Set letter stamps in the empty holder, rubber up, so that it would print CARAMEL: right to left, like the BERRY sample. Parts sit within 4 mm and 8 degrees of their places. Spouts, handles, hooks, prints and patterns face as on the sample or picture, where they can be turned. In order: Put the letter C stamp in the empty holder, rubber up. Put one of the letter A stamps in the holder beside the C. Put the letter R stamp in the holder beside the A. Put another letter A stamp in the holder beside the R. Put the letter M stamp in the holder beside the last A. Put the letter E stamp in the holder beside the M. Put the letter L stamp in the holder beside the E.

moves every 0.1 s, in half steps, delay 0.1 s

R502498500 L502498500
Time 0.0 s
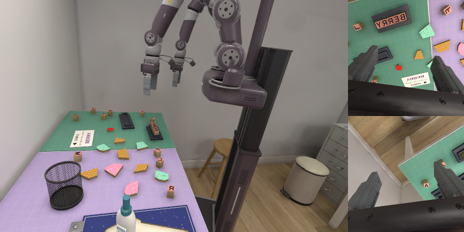C523 R511566534499600500482500402094e537444533 L479560460499600500482500402094e517445449

L499496494500494500500
L495494485500484500500
L486490467500466500500
L477484449500446502500
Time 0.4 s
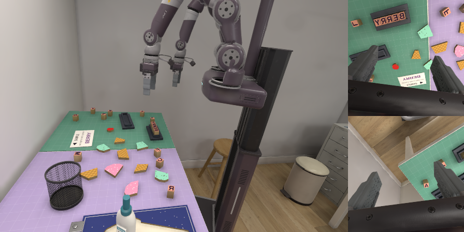C523 R511566535500600500482500402094e537444533 L478559458500600500490500400094e517445448

L469478429500432502500
L463476416500424500500
L458476409498418500500
L456478408498418500500
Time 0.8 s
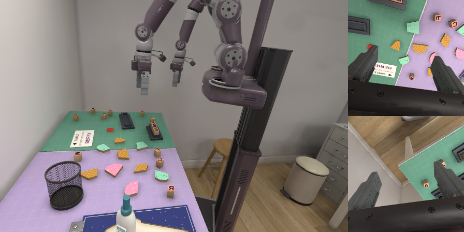C523 R511566534499600500482500402094e537444533 L471555442499600501541501409094e516444440

L457480406498418500500
L457482406498418502500
L460484411498422502500
L466490422498430500500
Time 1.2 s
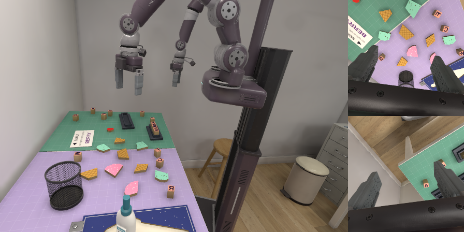C523 R511566534500600500482500402094e537444533 L461551422499600501586501449094e512446431

L474494442498446500500
L483496462498464502500
L491498482498482502500
L499498494
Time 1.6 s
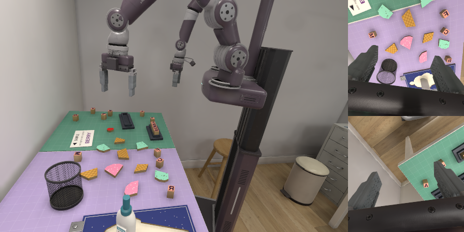C523 R511566534500600500482500402094e537444533 L455550411499600500598501481094e509450425

hold
hold
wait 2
L504498503
hold
